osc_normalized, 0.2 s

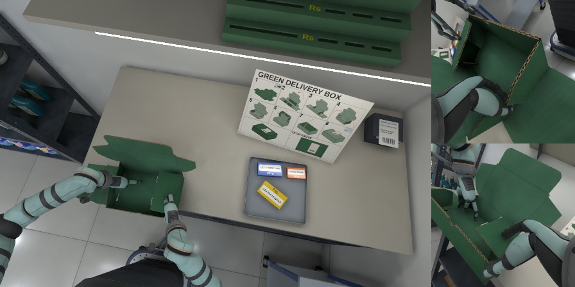R 433 -96 934, 12 31 -94, 95 24 20, 72, tips 13 -3 105, 17 81 107, 5 82 103. L 509 124 876, 26 33 -91, -10 94 31, 35, tips 14 -32 105, 18 -42 100, 4 -117 95. Base. Camera 384 -277 1861, 34 6 -94, 19 -98 1

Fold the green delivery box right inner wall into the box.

[0.013, 0.001, 0.016, -0.167, 0.240, 0.010, -0.49, 0.001, 0.022, -0.002, 0.001, -0.015, -0.001, 0.001, -0.006, -0.002, 0.000, 0.002, -0.001, 0.000, 0.000, 0.000, 0.50, 0.000, 0.000, 0.000, 0.000, 0.000, 0.000, 0.000, 0.000, 0.000, 0.000, 0.000, 0.000]
